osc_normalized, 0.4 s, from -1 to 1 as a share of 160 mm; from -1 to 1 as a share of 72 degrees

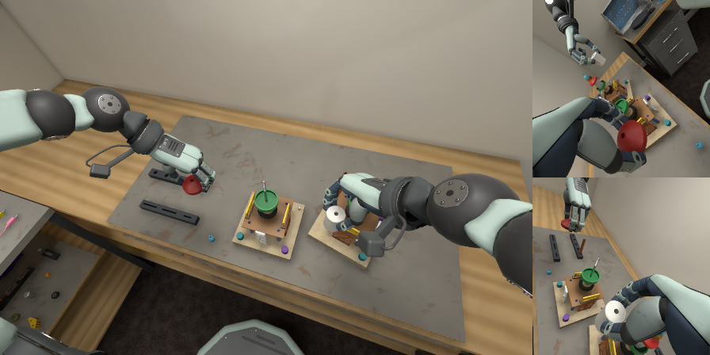R 420 -114 282, -18 25 -95, 82 57 0, 25, tips 13 19 105, 20 56 106, 6 57 105, -9 36 46. L 423 174 248, 0 0 -100, -14 99 0, 42, tips 12 -9 104, 20 -63 105, 5 -64 105, -8 -36 46. Base. Camera 219 -87 675, 50 23 -83, 32 -94 -7

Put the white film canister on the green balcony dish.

[0.047, 0.417, 0.150, -0.001, -0.001, 0.088, 0.74, 0.000, 0.000, 0.000, 0.000, 0.000, 0.000, 0.000, 0.000, 0.000, 0.000, 0.000, 0.000, 0.000, 0.003, 0.000, 0.000, 0.000, 0.000, 0.33, 0.000, 0.000, 0.000, 0.000, 0.000, 0.000, 0.000, 0.000, 0.000, 0.000, 0.000, 0.000, 0.000, 0.000, 0.000]
